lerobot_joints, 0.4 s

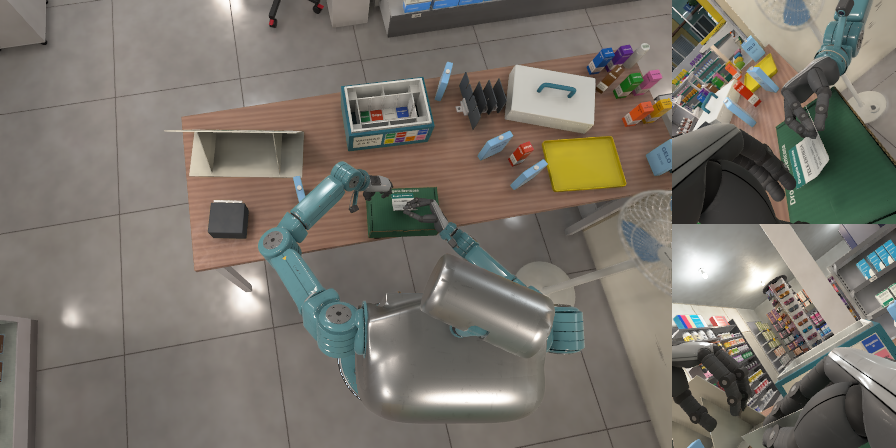R joints 15 19 -45 73 -6 25 102, 453 6 914, 11 99 -12, 97 -8 22, 0, tips 15 40 124, 21 50 126, 4 52 125. L joints 57 35 -65 86 81 -58 -35, 490 111 944, 0 0 -100, -28 96 0, 32, tips 15 -23 125, 21 -70 125, 4 -70 126. Torso joints 402. Base. Camera -19 250 2278, 30 0 -96, 0 -100 0
{"right_j1.pos": 15.3, "right_j2.pos": 18.7, "right_j3.pos": -45.1, "right_j4.pos": 73.4, "right_j5.pos": -5.7, "right_j6.pos": 24.8, "right_j7.pos": 102.1, "right_grip.pos": 0, "right_thumb_x.pos": 15.1, "right_thumb_y.pos": 39.9, "right_thumb_z.pos": 123.9, "right_index_x.pos": 20.9, "right_index_y.pos": 50.4, "right_index_z.pos": 125.6, "right_middle_x.pos": 3.9, "right_middle_y.pos": 52.2, "right_middle_z.pos": 125.0, "left_j1.pos": 56.9, "left_j2.pos": 35.2, "left_j3.pos": -65.2, "left_j4.pos": 86.1, "left_j5.pos": 81.0, "left_j6.pos": -57.8, "left_j7.pos": -35.0, "left_grip.pos": 33, "left_thumb_x.pos": 15.1, "left_thumb_y.pos": -22.9, "left_thumb_z.pos": 124.6, "left_index_x.pos": 21.1, "left_index_y.pos": -70.0, "left_index_z.pos": 125.2, "left_middle_x.pos": 4.1, "left_middle_y.pos": -70.0, "left_middle_z.pos": 125.7, "t1.pos": 402.2, "forward.pos": 0.0, "left.pos": 0.0, "turn_left.pos": 0.0}

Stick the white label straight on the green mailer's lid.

{"right_j1.pos": 15.3, "right_j2.pos": 18.7, "right_j3.pos": -45.1, "right_j4.pos": 73.4, "right_j5.pos": -5.7, "right_j6.pos": 24.8, "right_j7.pos": 102.1, "right_grip.pos": 0, "right_thumb_x.pos": 16.6, "right_thumb_y.pos": 48.0, "right_thumb_z.pos": 120.6, "right_index_x.pos": 20.4, "right_index_y.pos": 42.0, "right_index_z.pos": 123.1, "right_middle_x.pos": 3.7, "right_middle_y.pos": 50.0, "right_middle_z.pos": 124.0, "left_j1.pos": 57.5, "left_j2.pos": 24.7, "left_j3.pos": -67.2, "left_j4.pos": 77.1, "left_j5.pos": 76.8, "left_j6.pos": -55.7, "left_j7.pos": -33.6, "left_grip.pos": 33, "left_thumb_x.pos": 15.0, "left_thumb_y.pos": -23.2, "left_thumb_z.pos": 123.8, "left_index_x.pos": 21.0, "left_index_y.pos": -70.2, "left_index_z.pos": 125.2, "left_middle_x.pos": 4.1, "left_middle_y.pos": -70.4, "left_middle_z.pos": 125.2, "t1.pos": 402.2, "forward.pos": -0.1, "left.pos": 0.1, "turn_left.pos": 0.0}
